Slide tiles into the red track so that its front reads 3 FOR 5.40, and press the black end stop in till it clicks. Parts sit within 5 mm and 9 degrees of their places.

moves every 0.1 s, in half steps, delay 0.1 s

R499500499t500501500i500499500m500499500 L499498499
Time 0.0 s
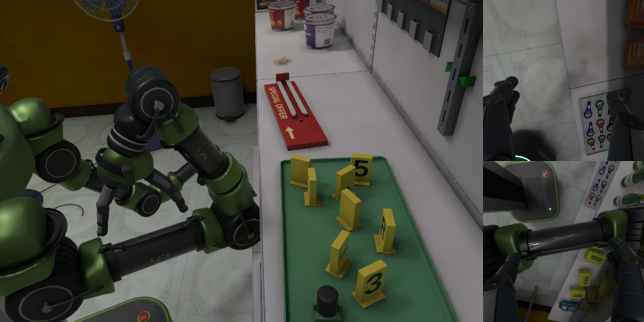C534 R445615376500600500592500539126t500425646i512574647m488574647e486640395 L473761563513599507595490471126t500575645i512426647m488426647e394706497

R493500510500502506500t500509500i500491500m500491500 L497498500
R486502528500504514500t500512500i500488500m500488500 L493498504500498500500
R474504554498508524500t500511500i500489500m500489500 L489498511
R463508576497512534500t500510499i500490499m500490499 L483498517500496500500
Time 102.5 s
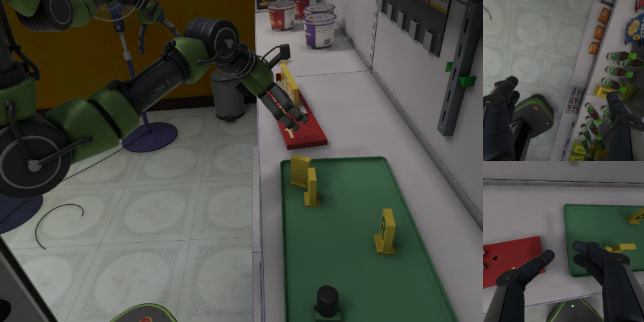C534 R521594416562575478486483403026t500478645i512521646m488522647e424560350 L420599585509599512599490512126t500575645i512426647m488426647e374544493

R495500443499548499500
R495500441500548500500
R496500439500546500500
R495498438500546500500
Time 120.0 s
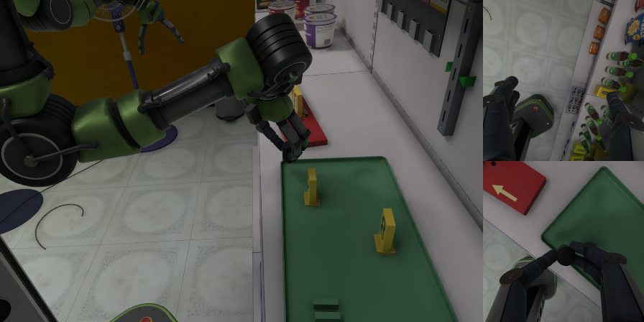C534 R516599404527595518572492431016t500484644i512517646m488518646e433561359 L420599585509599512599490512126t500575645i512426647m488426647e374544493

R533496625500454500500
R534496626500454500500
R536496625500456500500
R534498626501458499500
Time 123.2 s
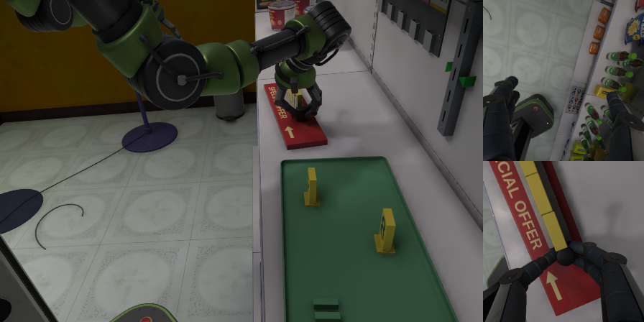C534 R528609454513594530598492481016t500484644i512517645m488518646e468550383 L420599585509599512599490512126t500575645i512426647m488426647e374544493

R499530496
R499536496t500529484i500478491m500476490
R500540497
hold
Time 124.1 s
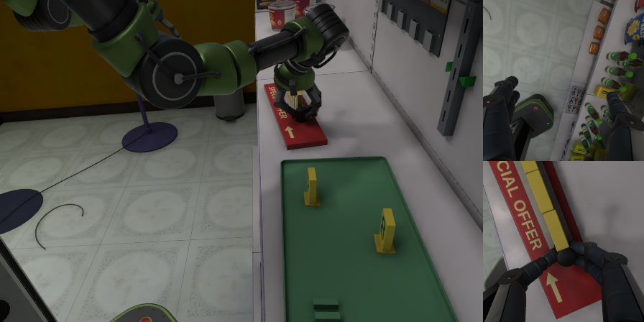C534 R528610454515594531598491480016t500485643i512518645m488518645e468550384 L419599585509599512599490512126t500575645i512426647m488426647e374544493

R500512497
R500504497
R500498497
R500492497
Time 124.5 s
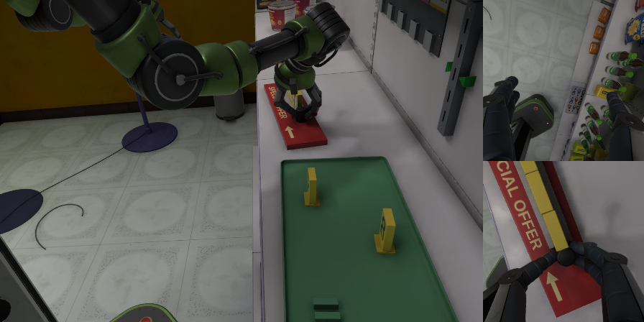C534 R528610454514595530598492480016t500484643i512517645m488518645e468550384 L420599586509599512599490512126t500575645i512426647m488426647e374544493

R500492497
hold
R500492497500500500500
hold
hold
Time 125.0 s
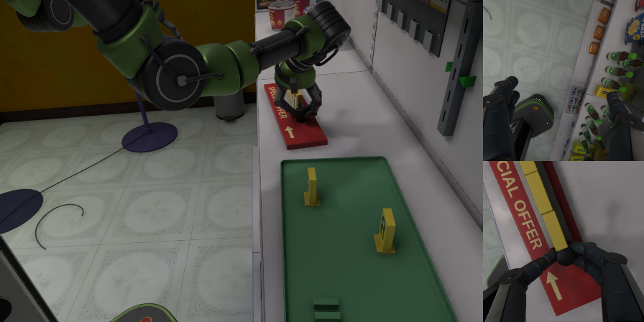C534 R528609454513595529598492480016t500484644i512517646m488518646e467550383 L420599585509599512599490512126t500575645i512426647m488426647e374544493

hold
R499496499t500515494i500488496m500487496
R499498499t500501500i500499500m500499500
R499500499t500499500i500501500m500501500
Rt500498500i500503500m500503500
Rt500497499i500504499m500503499
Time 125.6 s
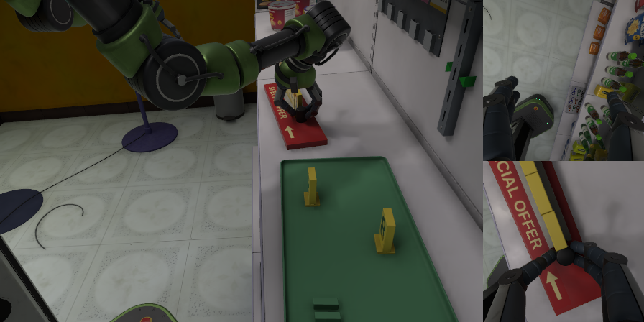C534 R528609454513595529598492480021t500481644i512519646m488520646e468550383 L420599585509599512599490512126t500575645i512426647m488426647e374544493

R499498499t500501499i500499499m500499499
R499484496t500492500i500507500m500508500
R499464496t500483502i500516501m500516501
R499434496501502499500t500474502i500525501m500525501
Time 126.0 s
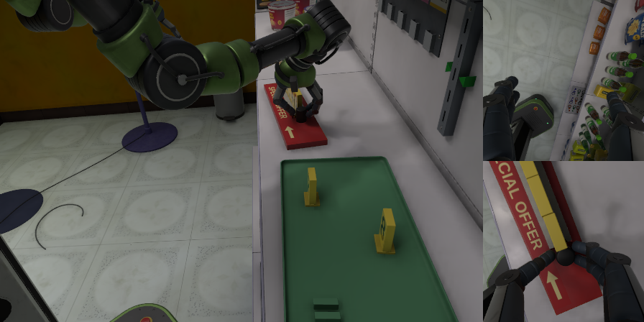C534 R528607454513595529598492480035t500474644i512526646m488527646e467550383 L420599586509599512599490512126t500575645i512426647m488426647e374544493

R499410496506504497500t500471501i500529501m500528500
R496390496510510493500t500471500i500529500m500528500
R496380496517516489500t500471500i500524500m500523500
R496374496521520487500i500519500m500518500
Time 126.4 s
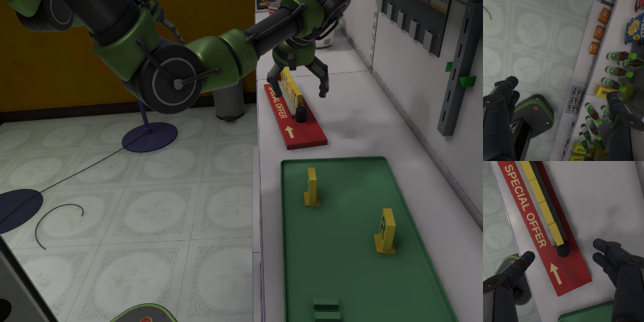C534 R528590454518593533596490475104t500438646i512559647m488560647e465552381 L420599585509599512599490512126t500575645i512426647m488426647e374544493

R492374497523520492500t500487499i500513499m500514499
R476384510520516497500t500494499i500509499m500509499
R453402524514512500500
R426432542507504504500i500502500
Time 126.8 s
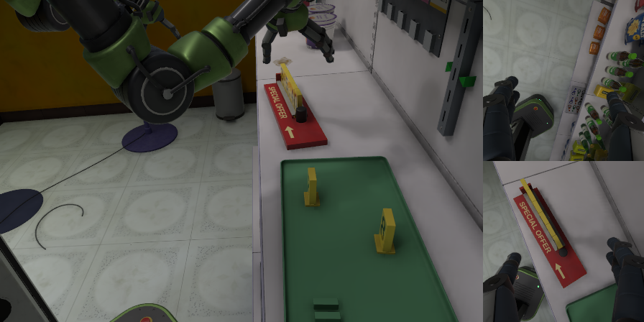C534 R523569457525587542593490464126t500425645i512574646m488574646e462553380 L420599585509599512599490512126t500575645i512426647m488426647e374544493

R406458553500496506500
R399478557496492507500
R403488556494492506500
R422492543494492503500
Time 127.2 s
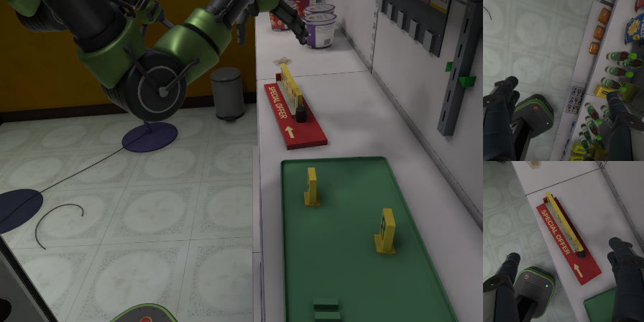C534 R509565465521589541594492467126t500425645i512574647m488574646e458554383 L420599586509599512599490512126t500575645i512426647m488426647e374544493

R443494531494494503500
R467496515
hold
hold
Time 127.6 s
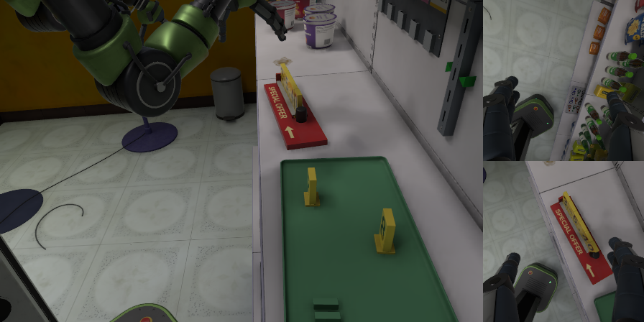C534 R501565469520590539595493469126t500425645i512574647m488574646e456554385 L420599586509599512599490512126t500575645i512426647m488426647e374544493

hold
hold
hold
hold
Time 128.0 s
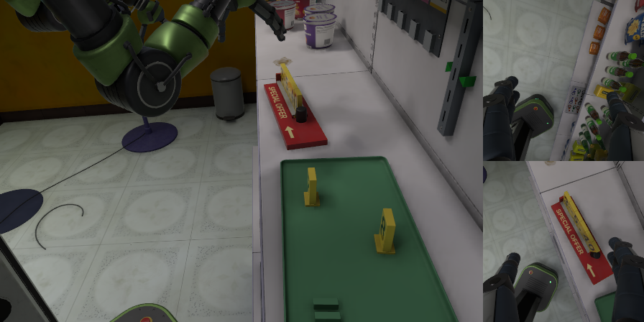C534 R501565470519590539595493469126t500425645i512574647m488574646e456554385 L420599585509599512599490512126t500575645i512426647m488426647e374544493

hold
hold
hold
hold
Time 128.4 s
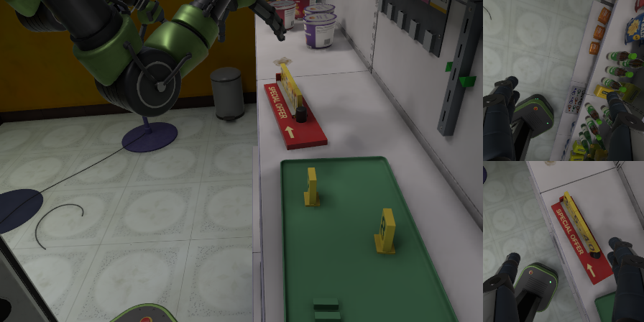C534 R501565470519590539595493469126t500425645i512574647m488574646e456554385 L420599585509599512599490512126t500575645i512426647m488426647e374544493

done
